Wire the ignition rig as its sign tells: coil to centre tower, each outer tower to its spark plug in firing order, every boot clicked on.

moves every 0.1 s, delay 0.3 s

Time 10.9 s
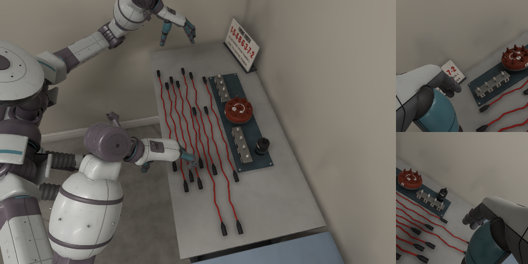C558 R473678328499600500598501518119t521486652i530630654m506630655e409679230 L472688491499600500402499481119t522514652i530370654m506370654e379712534

hold
R500498500 L500497500
R499492500e505502503 L499492500e502496497
R499484500e507499506 L499484500e503491495
R499478500e508494507 L499477500e503485494
R499474500e508489507 L500473500e504481493
R500471500500500499500e507486508 L500471500500500499500e505478494
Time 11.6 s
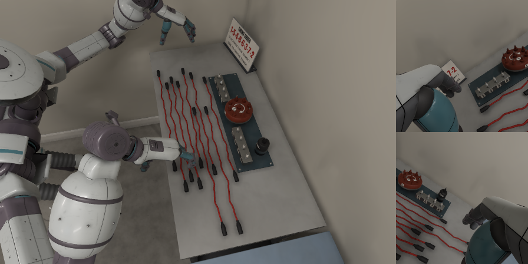C558 R472675328499600500598501518119t521486652i530630654m506630655e410679231 L472684491499600500402499481119t522514652i530370654m506370654e380710533

R500476500e505486506 L500476500e503481495
R500479500e503486504 L500480500e501482496
R500480500e502484504 L500480500e501481496
R500479500e503483504 L500478500e501480496
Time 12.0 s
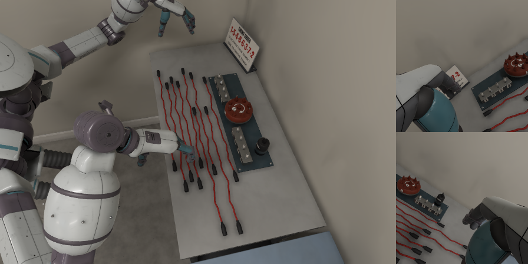C558 R472663328500600501598500518119t521486652i530630654m506630655e413674234 L472673491500600500402500481119t522514652i530370654m506370654e382701530

R500479500e502483504 L500479499e501480496
R500478500e502482503 L500478500e500479497
R500478500e502482504 L500479500e501480497
R500481500e502484503 L500480500e501482496
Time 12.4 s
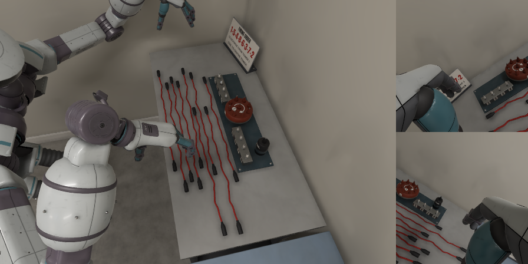C558 R472655328500600500598500518119t521486652i530630654m506630655e414667236 L472664491500600500402500482119t522514652i530370654m506370654e382693529

R501481500e501484503 L501481500e501482496
R501482500e501484503 L501482500e500483496
R501486501500500501500e500485502 L500487500500500501500e499486496
Re499491501 L500494500e499492496
